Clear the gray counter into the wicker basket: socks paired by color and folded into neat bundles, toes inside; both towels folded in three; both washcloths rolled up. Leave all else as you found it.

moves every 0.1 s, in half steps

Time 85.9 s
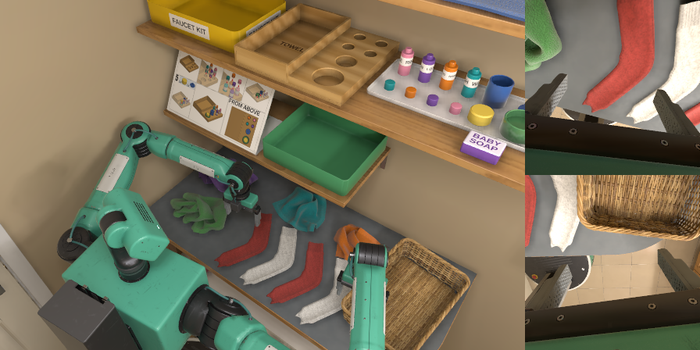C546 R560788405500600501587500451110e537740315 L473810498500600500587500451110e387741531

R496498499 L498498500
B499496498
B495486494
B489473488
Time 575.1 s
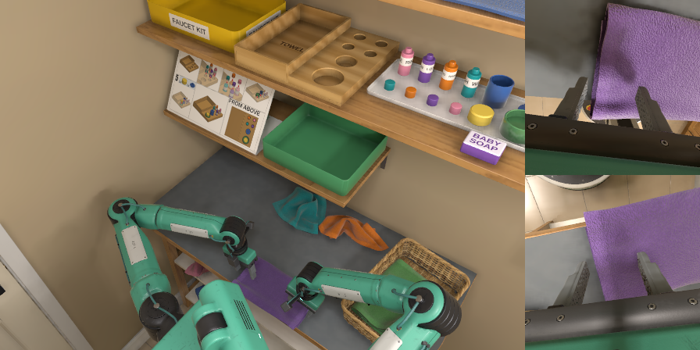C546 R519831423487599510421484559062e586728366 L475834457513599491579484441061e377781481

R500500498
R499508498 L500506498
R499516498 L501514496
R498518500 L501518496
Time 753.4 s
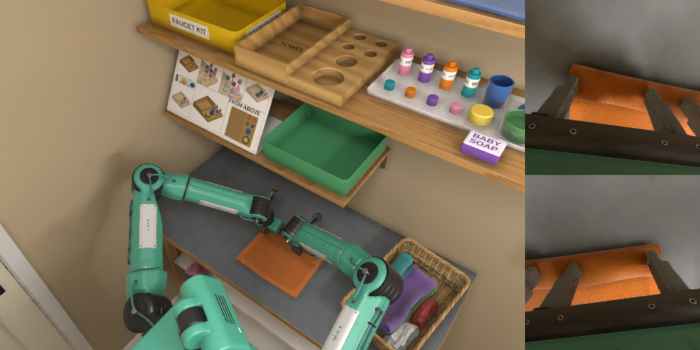C546 R529833480521594528580500440084e564744392 L500835502521594528580500440085e401750488

L497498495
hold
hold
R496500491497500503500 L495500488498500501500
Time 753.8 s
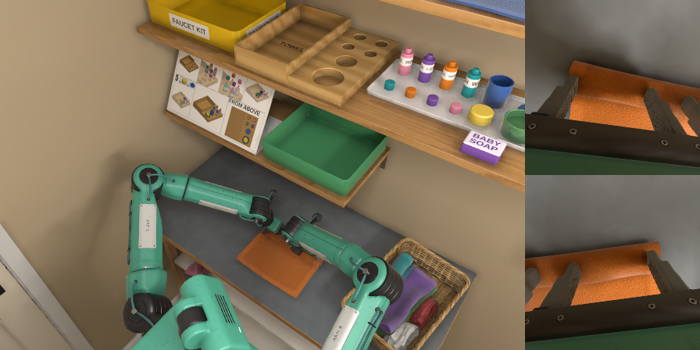C546 R529833479521594527580500440084e564744393 L500835502521594527580500440085e401750488

R491502485495498505500 L490502481493498504500
R488502481492496506500 L487502478492496506500
R486502480492496506500 L485500478492496506500
R487502478490498508500 L484500475490498508500
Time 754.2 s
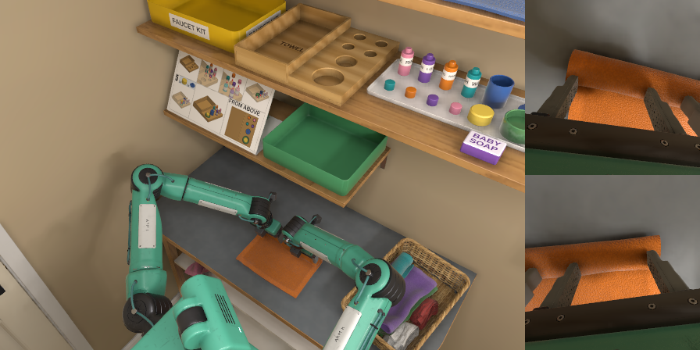C546 R527834477517596523581500441084e565745392 L497836498517596523581500441085e400750488

R485502478490498508500 L484500475488498507500
R484500480490498508500 L485500478490498508500
R488500481490498506500e501508502 L486500480492498508500
R493498488495498505500e500504502 L491500487495498505500
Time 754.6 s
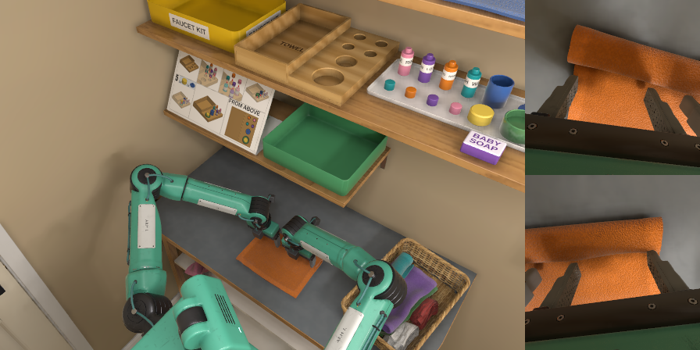C546 R524834472511598515582500443084e567746392 L493836493511598515582500443085e400751488

L497498495
hold
hold
hold
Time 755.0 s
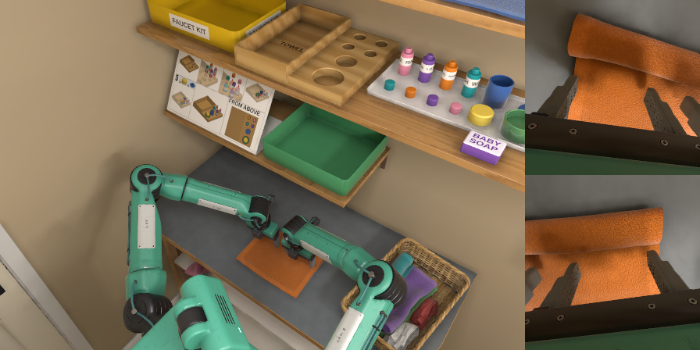C546 R523834472509599514582500443084e567746392 L493836493510598514582500443085e399751488

hold
hold
hold
hold
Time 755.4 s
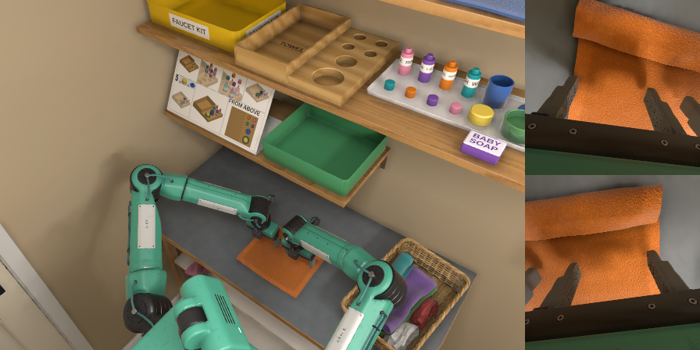C546 R523834472509599514582500443084e567746392 L493836493510598514582500443085e399751488

hold
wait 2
R507482506505502495500 L509480506505502495500e501490496
R516466516513502491500 L518464519513502491500e500484494
R527462532517502488500 L529462534517502490500e505488497
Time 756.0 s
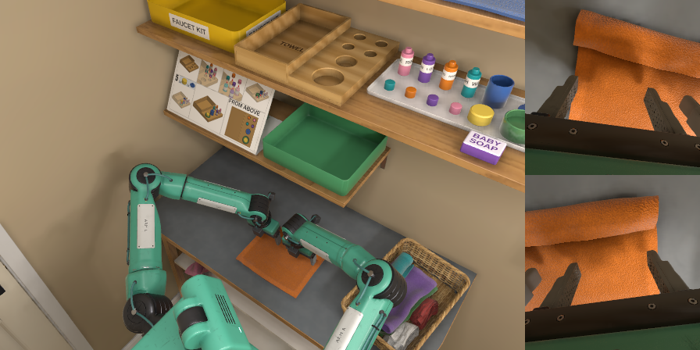C546 R525831474513597518582500443084e566744391 L495833495514597518582500442085e399749487

R538472547517504488500 L539472549517504488500e516498502
R544488554515504489500 L546486557516504487500e524504504
R546500557515502489500 L547500559515502489500e532508506
R539514549513500491500 L541512551513500491500
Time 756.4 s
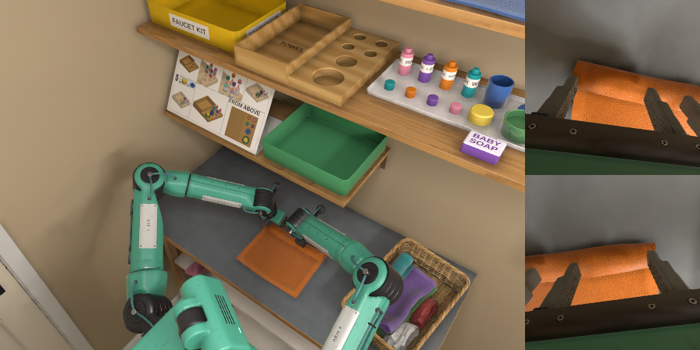C546 R532827484521594528581500441084e563743393 L503830506521594528580499441085e403749488

R530524536510500492500 L532522539510500492500
R513534516 L515534516
R499536496 L499538496502500499500
R496522491 L496522491
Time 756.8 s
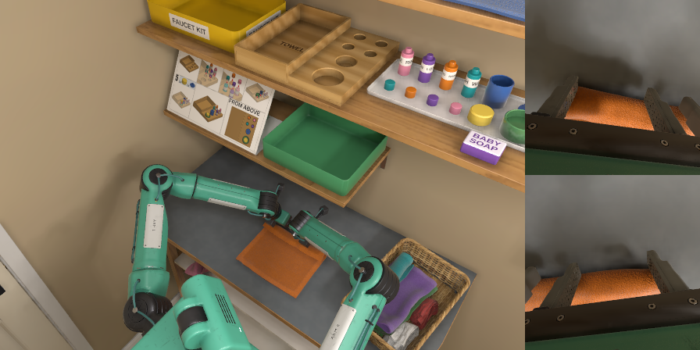C546 R537835490525591533580500441084e563748395 L508837512525591533580500440085e407753489

L497506495
hold
hold
R496498493 L496496493
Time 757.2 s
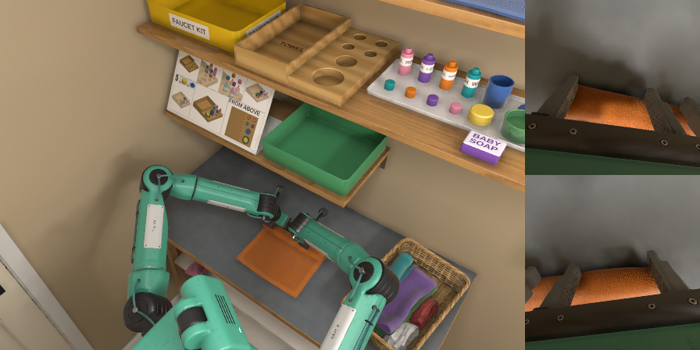C546 R537836490525591533580500441084e563748396 L508838512525591533580500440085e407753490

R491494487 L491492487
R490488483 L488488483
R488486481 L486488480e487506501
R486488480500500502500 L487490478498498501500e489514503
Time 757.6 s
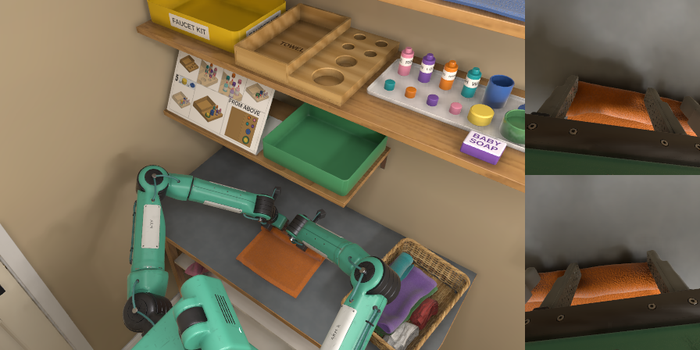C546 R534834486525591534581500441084e563746394 L505836509525591533580500440085e404753489

R486492480497500503500 L486490480497498503500e489514503
R486494480495498503500 L485494478497500503500
R485496478493498504500 L485496476495500505500
R485498478492500506500 L485500476492500506500
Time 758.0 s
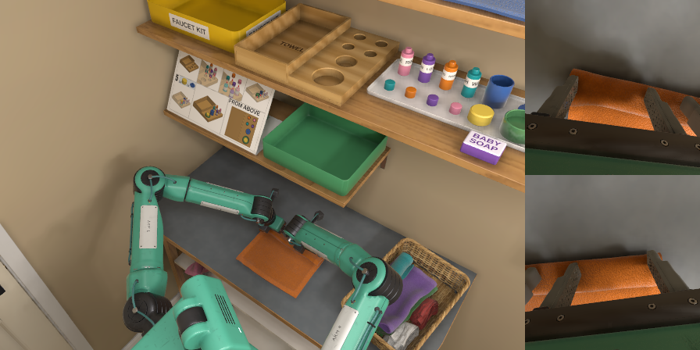C546 R532833483522593530581500441084e564745393 L502835505523592531581500441085e401754489

R485504478492500506500 L484502475490500506500
R485506478490498506500 L483504477490498506500
R485504478490498508500 L485504478490498508500
R487502478492500508500e502502500 L487502478492500508500
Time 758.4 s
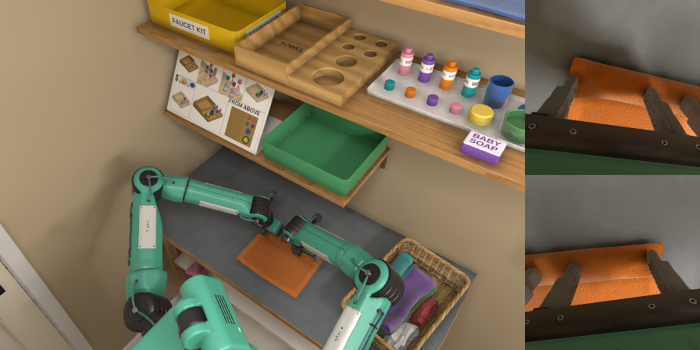C546 R528835478516596523581500442084e565746393 L498837500517596523581500442085e400755489

R490502481493500504500e500502502 L490500483495500505500
L494500490495500503500
R497500495 L497500495
hold
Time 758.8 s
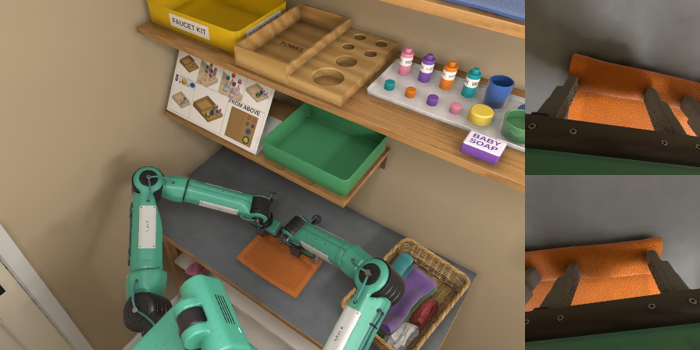C546 R527835476515597521582500442084e565746393 L497837498515597520581500442085e400755489

hold
L503480503505500497500
L508464508510500494500
L521468524513500491500
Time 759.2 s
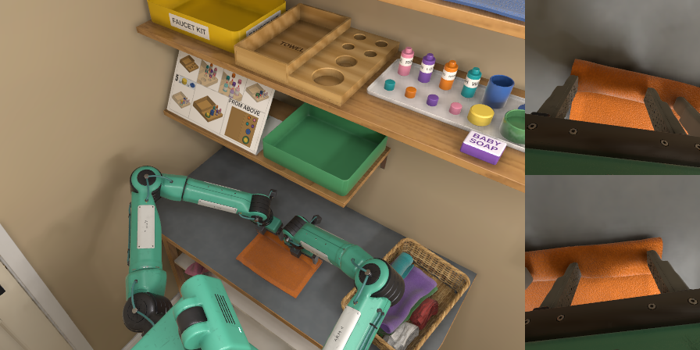C546 R527835476515597521581500442084e565746393 L498833499517596524581500442085e399753489

L533486541515500489500e518496500
L533510541515500489500
L526526529513500491500
L507530506
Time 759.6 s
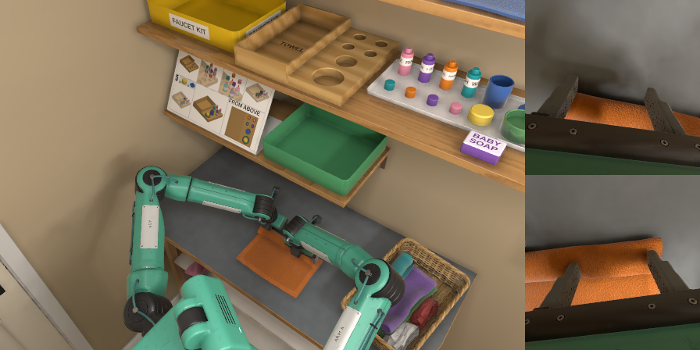C546 R527835476515597521581500442084e565746393 L504835507524591533581500441085e402754490

L491524487
L489512485
hold
hold
hold
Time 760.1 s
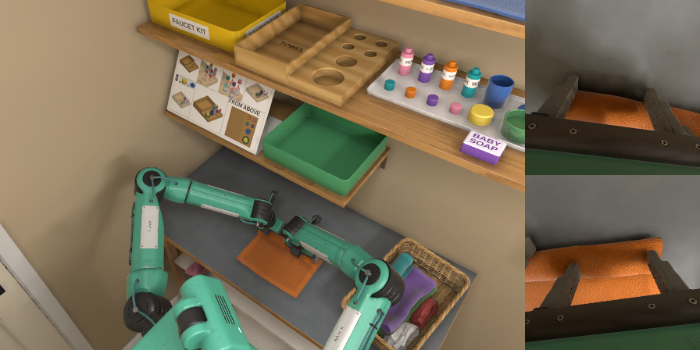C546 R527835476515597521582500442084e565746393 L503838506525591534581499441085e402756490

R504480501504500499500
R508466508507500496500
R521470524513500491500
R532486539515500489500
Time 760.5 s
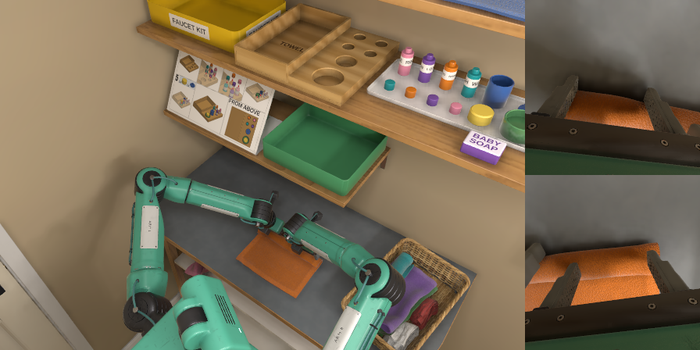C546 R528831478517595525581500442084e565743392 L503838506525591534581499441085e402756490

R532508539515500489500
R522526528513500491500
R507530506
R493526486
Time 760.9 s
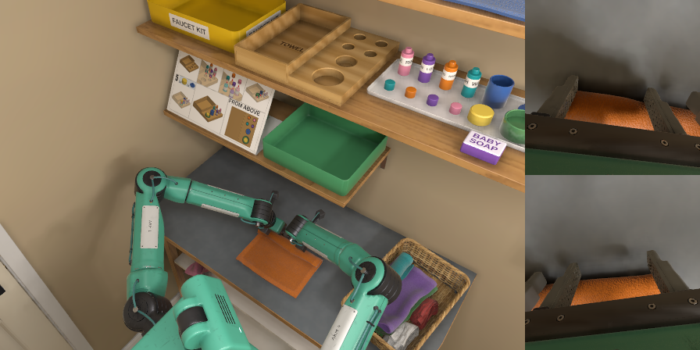C546 R534835486524591534581500442084e563745394 L503839506525591534581499441085e402756490

R491516485
R496504493
hold
hold
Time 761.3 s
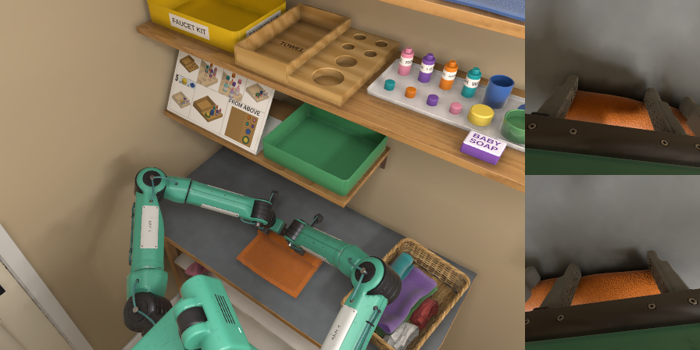C546 R533837484524591534581500442084e563746394 L503838506525591534581499441085e402756490

R496498491e496496501 L496498493
R493494486 L491496485
R490490483 L488492483
R488486483498500501500 L486488480500500502500
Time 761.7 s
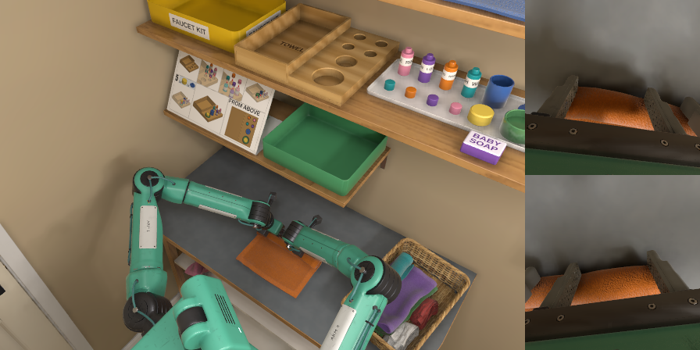C546 R531836482524591534581500442084e563744393 L501838504525591534581499441085e400756490

R486486480495500503500 L486486480497500503500
R486488480495500503500 L487488478495500503500
R486490480495500505500 L487490478495500505500
R485492478493500504500 L485492478492500506500
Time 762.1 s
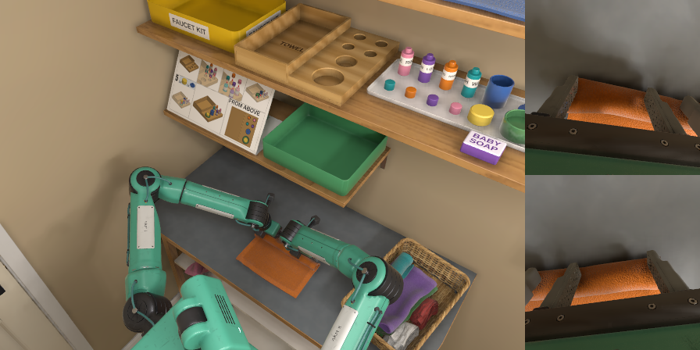C546 R528833478521593530581500442084e563742392 L498835499522593530581500441085e398754489

R485496476492500506500 L485496478492500506500
R485498478492500506500 L485498478492500506500
R486498480493500504500 L486498480492500506500e500494498
R488500483495500505500 L490498483493500504500
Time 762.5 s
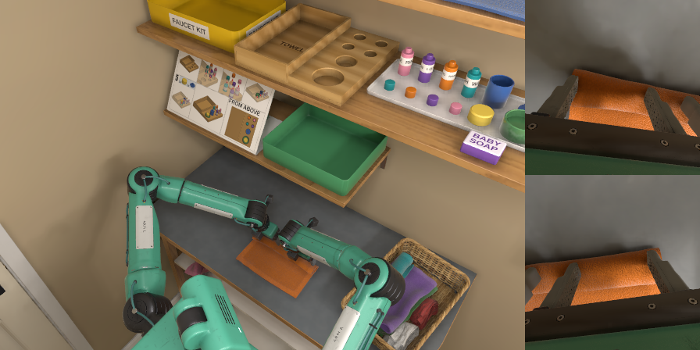C546 R525833474518595525581500442084e564742391 L495835496518595525581500442085e397753489

R495498488497500503500 L495498488
R500498494
hold
hold
R494500490498500501500 L494500490498500501500
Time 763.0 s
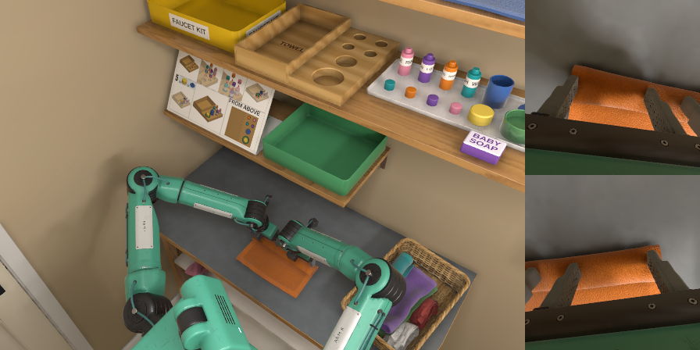C546 R524833473517596524581500442084e565742391 L494835494517596523581499442085e396753488

R489500485495500503500 L489500485497500503500
R486500480495500505500 L486500480495500505500
R486500480495500505500 L487500478493500504500
R486500480493500504500 L487500478493500504500
